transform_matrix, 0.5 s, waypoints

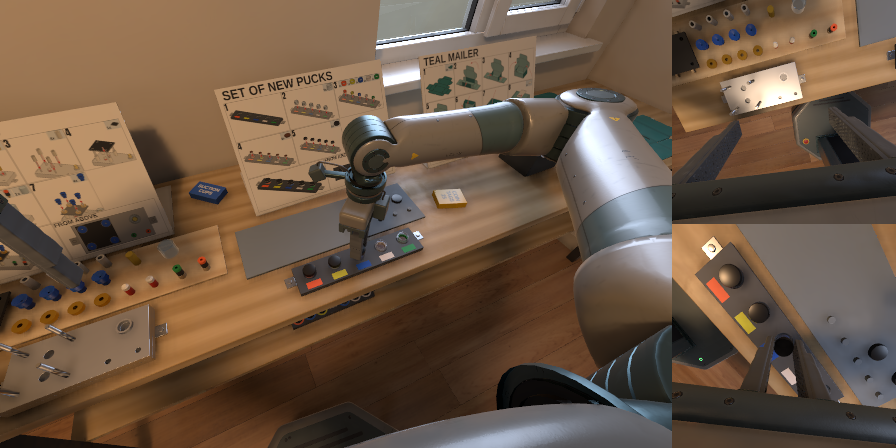R 467 -179 801, 0 0 -100, 78 -62 0, 28. L 388 296 1015, 0 0 -100, 0 -100 0, 128. Camera 129 -22 1311, 62 -19 -76, -29 -96 0
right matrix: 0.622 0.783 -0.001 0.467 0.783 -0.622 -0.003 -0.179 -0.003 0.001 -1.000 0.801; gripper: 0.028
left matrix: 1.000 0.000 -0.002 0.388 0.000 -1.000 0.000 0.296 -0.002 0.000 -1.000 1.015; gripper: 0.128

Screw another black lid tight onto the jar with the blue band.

right matrix: 0.622 0.783 -0.001 0.467 0.783 -0.622 -0.003 -0.180 -0.003 0.001 -1.000 0.795; gripper: 0.017
left matrix: 1.000 0.001 -0.001 0.388 0.001 -1.000 0.001 0.296 -0.001 -0.001 -1.000 1.015
